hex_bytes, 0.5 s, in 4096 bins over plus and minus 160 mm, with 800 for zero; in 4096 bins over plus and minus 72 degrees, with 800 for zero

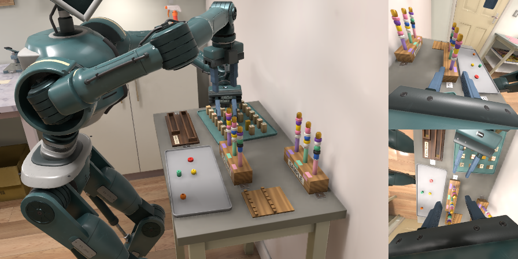R 65 437 1096, 0 100 0, 84 0 54, 55. L 75 568 1163, 0 34 -94, -100 0 0, 40. Base. Camera 1478, -3 47 88, 100 6 0

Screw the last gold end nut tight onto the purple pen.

done
